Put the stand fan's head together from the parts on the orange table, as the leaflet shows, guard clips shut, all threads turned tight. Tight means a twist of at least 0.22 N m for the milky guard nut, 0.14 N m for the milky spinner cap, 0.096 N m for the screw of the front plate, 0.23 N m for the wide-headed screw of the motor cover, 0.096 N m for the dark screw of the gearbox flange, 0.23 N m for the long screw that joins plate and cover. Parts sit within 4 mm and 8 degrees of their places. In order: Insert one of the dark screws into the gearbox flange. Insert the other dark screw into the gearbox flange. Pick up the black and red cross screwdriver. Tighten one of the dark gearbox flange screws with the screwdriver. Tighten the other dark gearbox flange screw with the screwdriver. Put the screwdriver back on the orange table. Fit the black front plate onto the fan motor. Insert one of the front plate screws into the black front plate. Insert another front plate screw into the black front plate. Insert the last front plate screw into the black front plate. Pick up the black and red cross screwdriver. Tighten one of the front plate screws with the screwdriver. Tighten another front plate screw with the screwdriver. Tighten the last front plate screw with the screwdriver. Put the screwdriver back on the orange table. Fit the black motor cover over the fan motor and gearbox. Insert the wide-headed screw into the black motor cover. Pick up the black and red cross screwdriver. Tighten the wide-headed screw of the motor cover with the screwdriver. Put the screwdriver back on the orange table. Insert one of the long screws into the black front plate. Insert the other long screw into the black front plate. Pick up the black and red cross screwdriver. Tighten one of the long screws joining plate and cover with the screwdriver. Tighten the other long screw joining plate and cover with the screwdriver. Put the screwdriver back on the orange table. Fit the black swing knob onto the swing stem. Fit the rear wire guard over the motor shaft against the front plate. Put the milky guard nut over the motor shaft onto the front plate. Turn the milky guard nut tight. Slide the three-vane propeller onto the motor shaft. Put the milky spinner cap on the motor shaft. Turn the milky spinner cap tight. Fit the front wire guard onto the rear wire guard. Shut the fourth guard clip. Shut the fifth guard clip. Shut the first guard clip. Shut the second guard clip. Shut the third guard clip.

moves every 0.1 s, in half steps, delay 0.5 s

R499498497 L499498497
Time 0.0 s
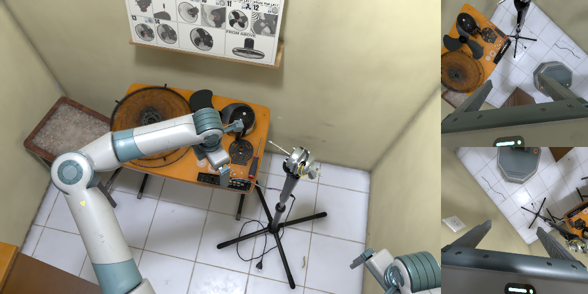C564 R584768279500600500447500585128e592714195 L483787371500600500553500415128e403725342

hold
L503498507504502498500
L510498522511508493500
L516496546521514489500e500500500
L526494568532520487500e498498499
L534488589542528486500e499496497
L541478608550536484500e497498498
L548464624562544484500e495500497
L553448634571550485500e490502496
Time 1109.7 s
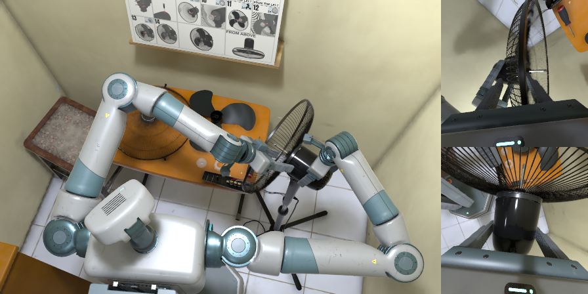C564 R565823381486598513563499578108e607779298 L537798381569571516450531581066e414738411

L427526591489552495500
L448554606487558487494
L476576598482558479500
L503586586479556473497
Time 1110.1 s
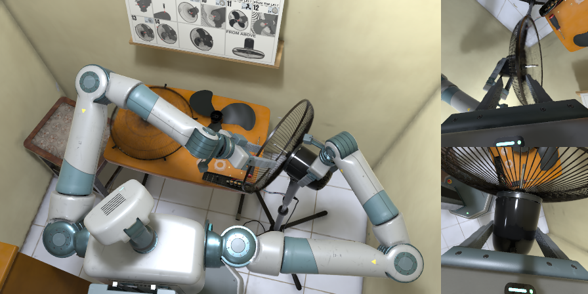C564 R565823381486598513563499578108e607779298 L521782378569571515451531582061e398730411

L528592569473552467500
L544592554468546461500
L559590537463540458500
L568586526459532456500
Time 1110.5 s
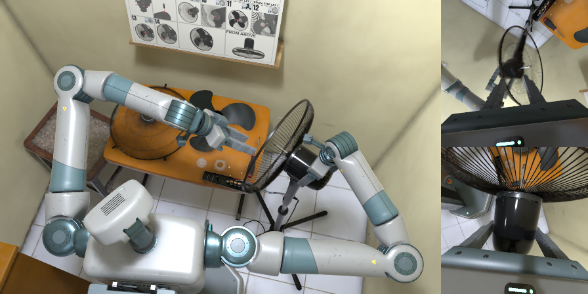C564 R565823381486598513563499578108e607779298 L510787394573568488479538590049e380755422

L574580518455524455500
L575574512453518454500
L582566497457512459500
L593554480464508463500
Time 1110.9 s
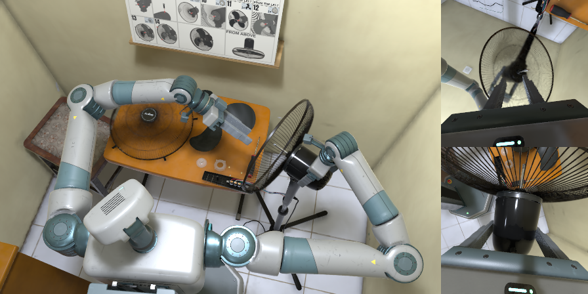C564 R565823381486598513563499578108e607779298 L515800403576553461507552585046e384792425

L599536455474504474500
L601520436
L585508435
L563502448
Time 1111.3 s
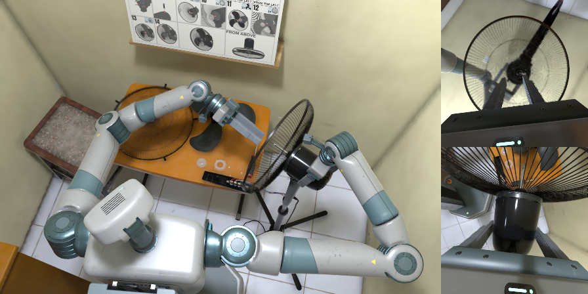C564 R565823381486598513563499578108e607779298 L527813406577522441533567567046e399821415

L537500467
hold
hold
hold
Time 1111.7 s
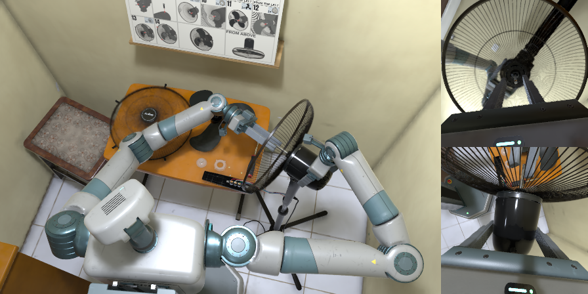C564 R565823381486598513563499578108e607779298 L542819400577502436544570556046e415831406

hold
L501498494
R494496501 L504498493
R492496502 L506498490
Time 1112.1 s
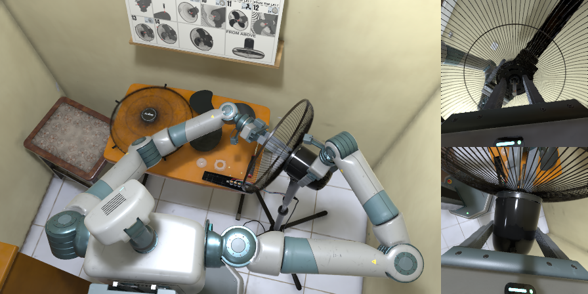C564 R565823381486598513563499578108e607779298 L549819394577502437544570556046e419831405

L510498487
R490496505 L512498484
L515498483
R487496506 L519498481
R486496508 L521498478
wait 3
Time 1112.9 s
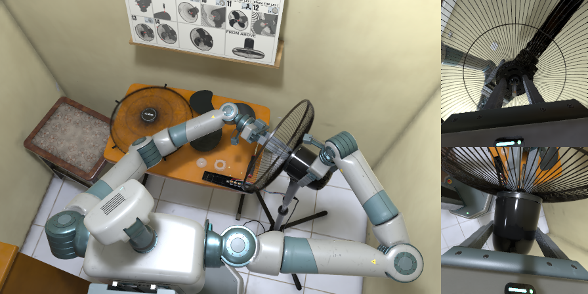C564 R565823381486598513563499578108e607779298 L549819394577502437544570556046e419831405

R487496506 L513498482
R491498504 L507498488
R494498501 L501498494
R497498498 L489496503
L459496528
L425496557
L396508576506500506500
L390524575515502514503
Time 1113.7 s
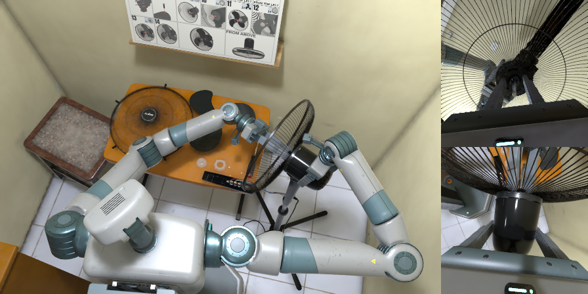C564 R565823381486598513563499577108e607779298 L549819394577502436544570556046e419831405

L400548555526504526500
L415572534536506537500
L428586521543508544500
L431594516548508549504
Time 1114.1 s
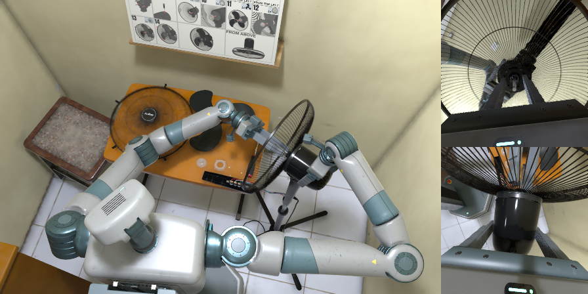C564 R565823381486598513563499578108e607779298 L541820401578503437543570556046e412831407

L431596516549508550500
L428596517548508551500
L427596518546508550500
L426596520546508550503
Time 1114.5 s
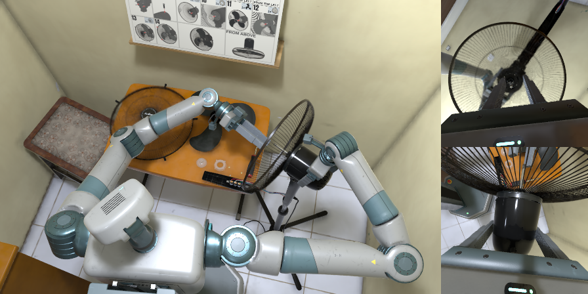C564 R565823381486598513563499578108e607779297 L527829409574526437533566567049e401824414

L422594522549508550500
L420594523549510550500
L420592523549510550500
L419592525549510550500
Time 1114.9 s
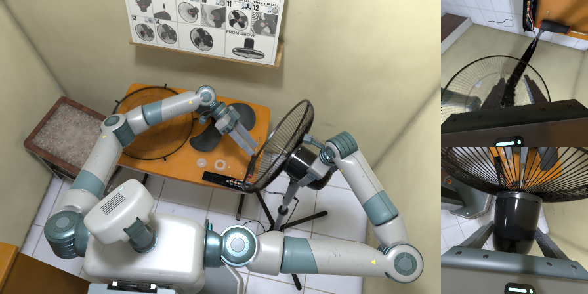C564 R565823381486598513563499578108e607779297 L516845411560559446520554582053e396812420

L419590525550510548500
L418588526550510548500
L420592526548510544500
L427596523544508539500
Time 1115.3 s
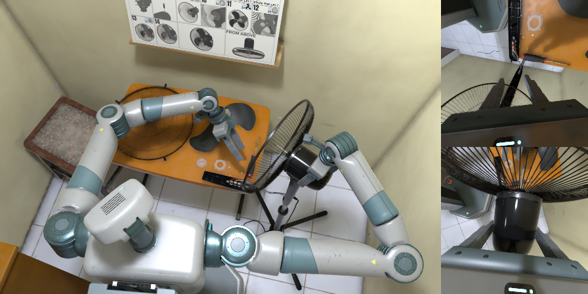C564 R565823381486598513563499578108e607779297 L504860415538585463512535593056e395801422

L447602517531506526500
L469598509518504516500
L485572502
hold
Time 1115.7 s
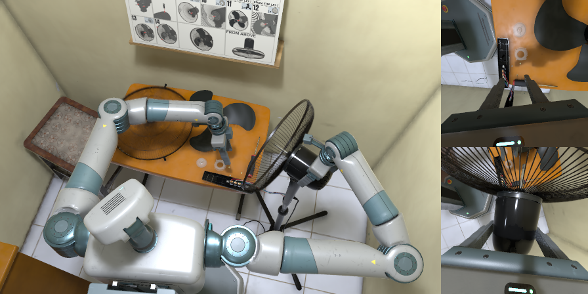C564 R565823381486598513563499578108e607779297 L492875419513598486511512599056e399794423

hold
hold
hold
hold
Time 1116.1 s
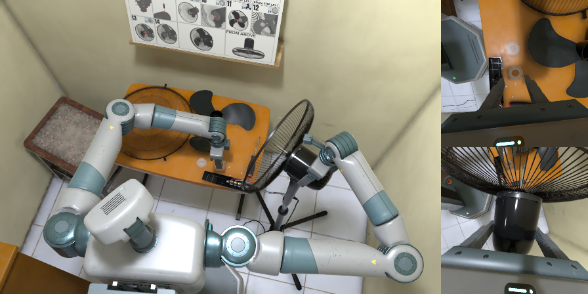C564 R565823381486598513563499578108e607779298 L485890421501600499513501599056e403798421

L500518500500502500500
L501536503500504500500
L501550503
L501550503
L499542502
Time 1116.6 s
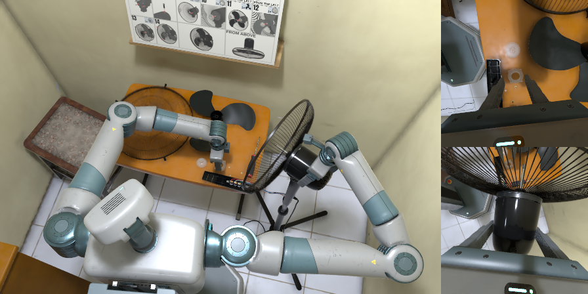C564 R565823381486598513563499578108e607779298 L485892422500600500513500599056e404799421

L498532499
L498518499
hold
L498504499
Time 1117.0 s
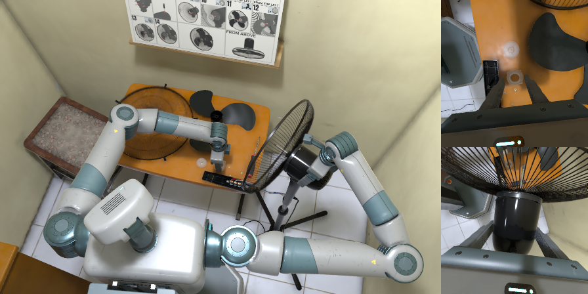C564 R565823381486598513563499578108e607779298 L486899422500600499515500599056e405803420

hold
hold
L498502499
L498500499
